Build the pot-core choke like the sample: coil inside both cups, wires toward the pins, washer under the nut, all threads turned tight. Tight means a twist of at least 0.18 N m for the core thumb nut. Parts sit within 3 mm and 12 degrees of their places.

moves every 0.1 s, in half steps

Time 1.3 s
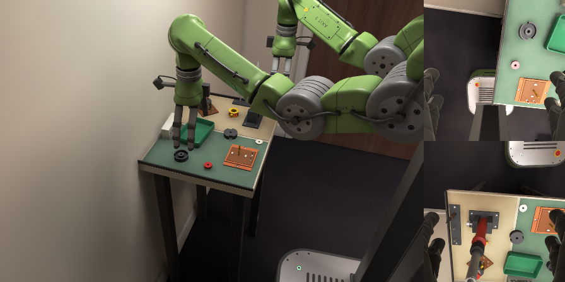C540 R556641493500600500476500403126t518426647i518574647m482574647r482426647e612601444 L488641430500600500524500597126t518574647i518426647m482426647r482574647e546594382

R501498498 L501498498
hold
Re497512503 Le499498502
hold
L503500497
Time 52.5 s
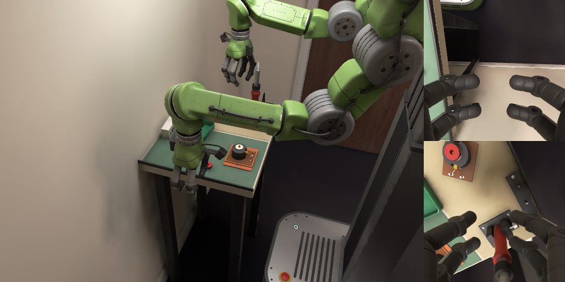C540 R524655516501600500569499573037t518472647i518525647m482525647r482475647e598597498 L487667404500600501467501406030t518523631i518477631m482478630r482523630e564614402

R453520440499390502500t500502499i500498499m500498499r500502499 L497498491
R453522433499390502500t500510499i500492498m500492498r500508498 L499498497499498502500
R455524420499400502500t500497502i500512503m500512503r500488503
R458526407499416502500
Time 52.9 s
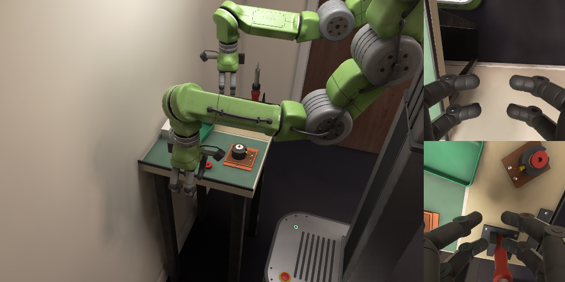C540 R515659505501600501508499600021t518479645i518516644m482516644r482484644e591596496 L487667403500600500468500405030t518523631i518477631m482478630r482523630e563613402

R465530393499448502500
R473530386i500504501m500504501r500496501
R480530381
R486530380
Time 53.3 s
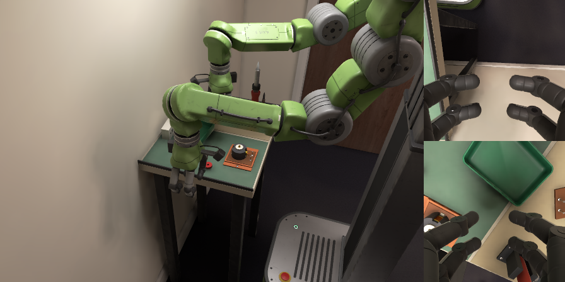C540 R508665483501600501476499597035t518474646i518525646m482525646r482475646e583596490 L487667403500600500468500405030t518523631i518477631m482478630r482523630e563613402

R489530380
R489530382
R488532391
R490532402
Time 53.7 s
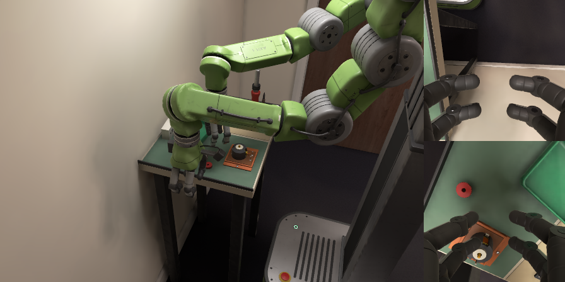C540 R505672458501600501476499597035t518474646i518525646m482525646r482475646e576596480 L487667403500600500468500405030t518523631i518477631m482478630r482523630e563613402

R495532425
R497532447
R499528473
R501522491
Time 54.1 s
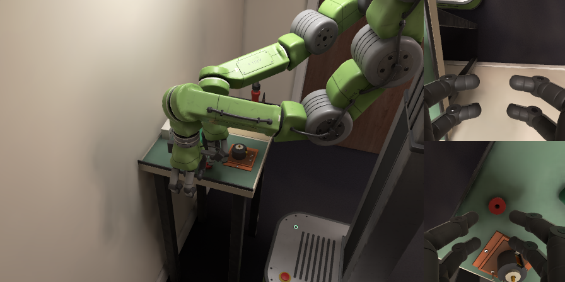C540 R503679444501600501477499597035t518474646i518525646m482525646r482475646e570595474 L486667403500600500468500405030t518523631i518477631m482478630r482523630e563613402

R503512502
hold
hold
hold
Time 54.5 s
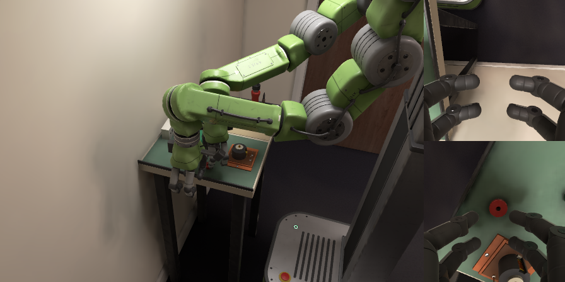C540 R503681443500600500477500597035t518474646i518525646m482525646r482475646e570595474 L487667403500600500468500405030t518523631i518477631m482478630r482523630e563613402

hold
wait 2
R503498502 L502498504
hold
L503498502
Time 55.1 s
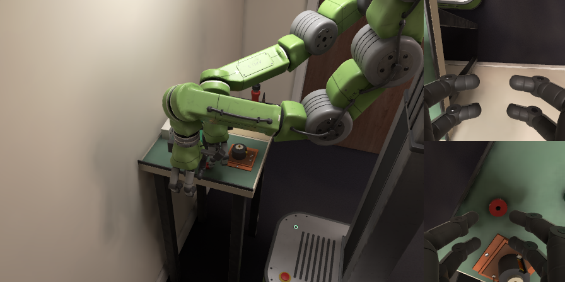C540 R503681444500600500477500597035t518474646i518525646m482525646r482475646e571596474 L486667403500600500468500405030t518523631i518477631m482478630r482523630e563613402

hold
hold
R502502504
R501508506
R500516507
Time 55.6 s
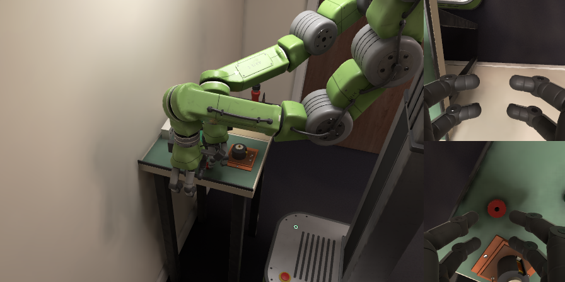C540 R503682444500600500477500597035t518474646i518525646m482525646r482475646e570596474 L487667403500600500468500405030t518523631i518477631m482478630r482523630e564614402

R499524504
R502526504
R501522503
R503514502
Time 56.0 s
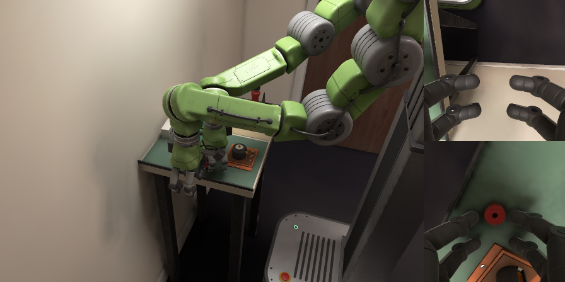C540 R503687445501600500477500597035t518474646i518525646m482525646r482475646e569596473 L487667403500600500468500405030t518523631i518477631m482478630r482523630e564614402

R502506501
R503504502
hold
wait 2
Rt500504500i500496500m500496500r500504500
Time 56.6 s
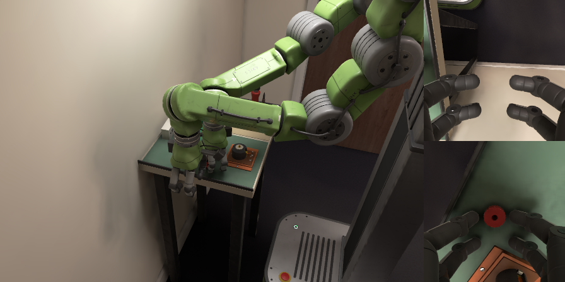C540 R503688445500600500477500597035t518474646i518525646m482525646r482475646e568596473 L487667403500600500468500405030t518523631i518477631m482478630r482523630e564614402

hold
Rt500504500i500496500m500496500r500504500
Rt500504500i500496500m500496500r500504500
Rt500504500i500496500m500496500r500504500
Rt500500501i500499500m500499500r500501500
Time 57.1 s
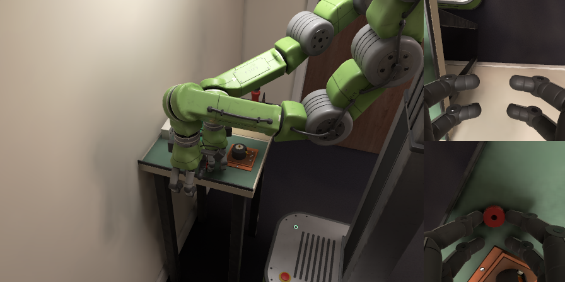C540 R503688445500600500477500597024t518480646i518520646m482520646r482480646e568596473 L487667403500600500468500405030t518523631i518477631m482478630r482523630e564614402

Rt500508497i500488496m500489496r500511496
Rt500517492i500475489m500476489r500524489
R503496499t500523489i500468484m500469484r500531484
R503490499t500520491i500472486m500480490r500520490
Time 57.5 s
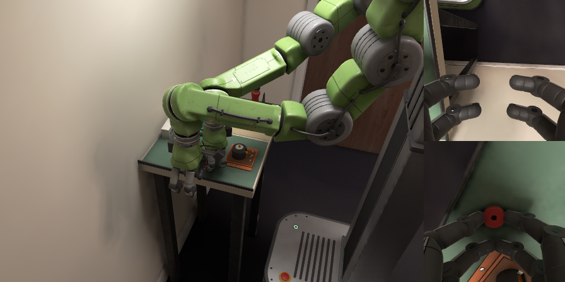C540 R503688445500600500477500597019t518483645i518518646m482506641r482494641e568596473 L487667403500600500468500405030t518523631i518477631m482478630r482523630e564614402

R503478502499496502500t500519492i500473487m500487494r500514494
R505464503500492500500t500517494i500476490m500489496r500511496
R512452508500486500500t500515495i500478491m500491497r500509497
R523442513500474500500t500514495i500480492m500492497r500507497
